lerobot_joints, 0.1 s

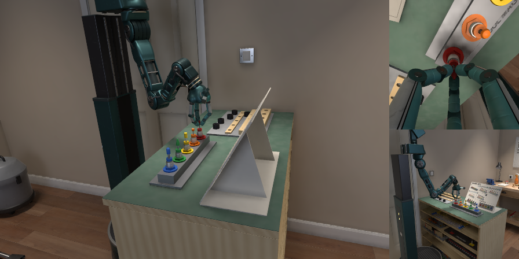R joints 26 16 120 20 -102 157, 441 -137 974, -4 -1 -100, -99 -13 4, 7, tips 0 -11 152, 10 6 152, -11 6 152. Torso joints 730. Base. Camera 905 -1141 1332, -41 85 -33, 91 42 -7
{"j1.pos": 25.8, "j2.pos": 15.6, "j3.pos": 120.0, "j4.pos": 20.1, "j5.pos": -102.1, "j6.pos": 156.9, "grip.pos": 5, "thumb_x.pos": 0.0, "thumb_y.pos": -11.4, "thumb_z.pos": 151.8, "index_x.pos": 9.6, "index_y.pos": 5.5, "index_z.pos": 152.0, "middle_x.pos": -10.8, "middle_y.pos": 6.2, "middle_z.pos": 152.0, "t1.pos": 730.2, "forward.pos": 0.0, "left.pos": 0.0, "turn_left.pos": 0.0}

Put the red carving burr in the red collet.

{"j1.pos": 25.8, "j2.pos": 15.2, "j3.pos": 119.6, "j4.pos": 20.0, "j5.pos": -101.4, "j6.pos": 156.6, "grip.pos": 0, "thumb_x.pos": 0.0, "thumb_y.pos": -3.1, "thumb_z.pos": 147.7, "index_x.pos": -0.4, "index_y.pos": -2.5, "index_z.pos": 146.0, "middle_x.pos": -0.5, "middle_y.pos": 0.1, "middle_z.pos": 145.8, "t1.pos": 730.1, "forward.pos": -0.1, "left.pos": 0.0, "turn_left.pos": 0.0}
